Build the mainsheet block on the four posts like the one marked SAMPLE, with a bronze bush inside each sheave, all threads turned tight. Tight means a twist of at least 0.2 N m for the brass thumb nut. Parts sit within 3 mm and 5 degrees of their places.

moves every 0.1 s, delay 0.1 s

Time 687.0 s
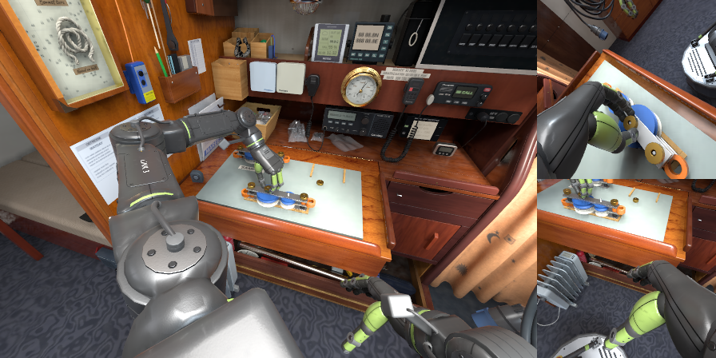C539 R540615291449586505529511595096t515488623i521606624m504606625r487607622l472604602e558626211 L501615382502600500433501574017t516469624i523437625m506438625r490458557l478459551e441556347 E559538

L500498498501532501500
L500498498501515501500
hold
hold
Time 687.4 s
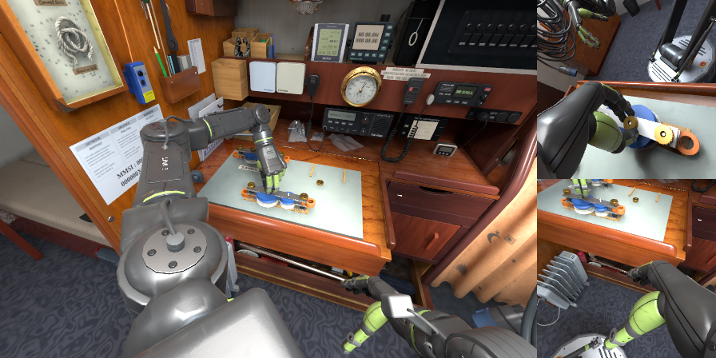C539 R540615291449586505529511595096t515488623i521606624m504606625r487607622l472604602e558626211 L501615382501600500457500590017t516470624i523437625m506438625r490458556l478458551e447558350 E559538

L499498499500499500500t499490497i499504499m500505498r500499500
L499497498500496500500t500497499i500501499m500501499r500499500
L499496498500482500500t500501500i500499500m500499500r500501500
L500496498500467500500t500503500i500497500m500497500r500501500
L499497498500454500500t500504500i500495500m500495500
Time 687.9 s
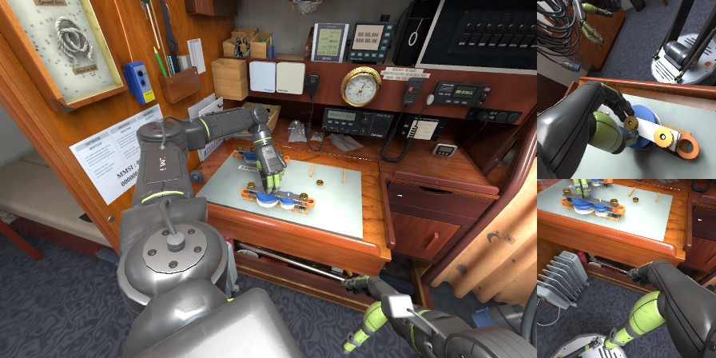C539 R540615291449586505529511595096t515488623i521606624m504606625r487607622l472604602e558626211 L501614382501600500442501581020t516472624i524436625m506437625r490458556l478458551e441556347 E559538

L499498499500446500500m500496500e457494474
L499499499500444500500i500498500m500496500l500500501
L500499498500446500500t500501500i500499500r500502503l500500503
L501498499500451500500m500498500r500501506l500501503e473489475
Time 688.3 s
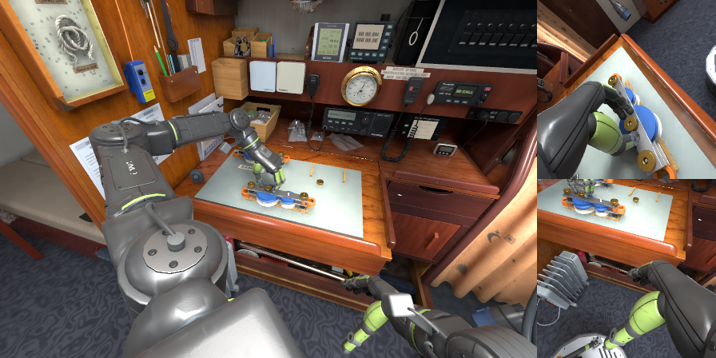C539 R540615291449586505529511595096t515488623i521606624m504606625r487607622l472604602e559626212 L501613382500600500402500517028t516475624i523432625m506432625r490458556l478458551e425552336 E559538

L501499499501457500500i500499500r500501505l501502505
L501499499501464500500t499501500l500501503
L501499499500468500500r500500502l501502504
L501499499499470500500r500500502e496491495
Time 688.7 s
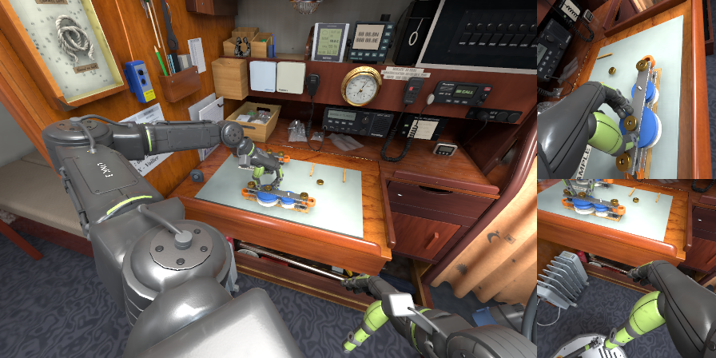C539 R540615292449586505529511595096t515488623i521606624m504606625r487607622l472604602e559626212 L501613382500600500409500458030t515475624i523431625m506431625r490460562l478460556e420546330 E559538

L501499499500472500500r500500502l501501503
L501499500500470500500r500500502
L500500499500467500500r500500502
L501499499500463500500r500500502l500500501
